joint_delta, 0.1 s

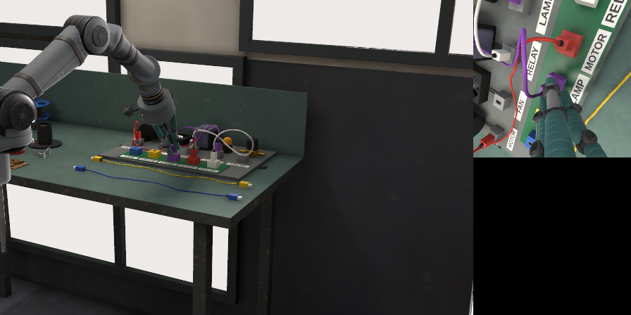R joints 89 -82 52 74 2 28 8, 664 -219 62, 51 0 -86, -43 -87 -25, 17. Torso joints 748. Base. Camera -859 -1101 555, 88 38 -29, 41 -91 3

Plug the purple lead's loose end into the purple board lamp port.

R497502496500497505501483
